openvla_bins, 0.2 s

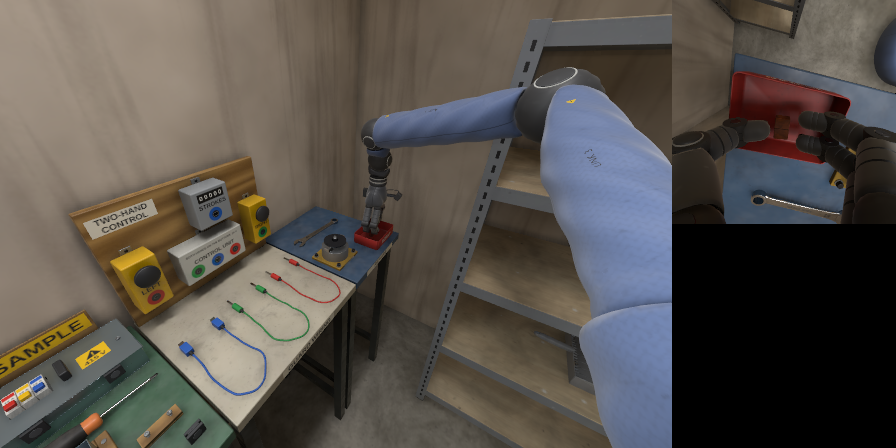R 144 13 997, 1 85 53, -40 48 -78, 30, tips 0 -28 158, 15 25 160, -15 25 160. Base. Head -13 31. Camera 582, 0 -85 -53

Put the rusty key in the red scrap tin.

128 111 118 128 128 128 51 128 128 128 128 128 128 128 128 128 128 128 128 128 128
